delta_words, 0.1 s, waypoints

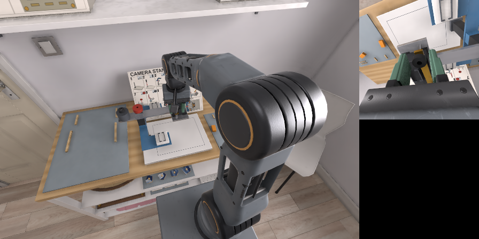R -12 439 431, 0 100 -1, -99 0 -14, 36. Base. Head -15 50. Camera 737, 0 77 64, 100 0 0

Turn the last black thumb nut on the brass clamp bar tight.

R right 1 tipaway 0 close 21 B500500499 E505500
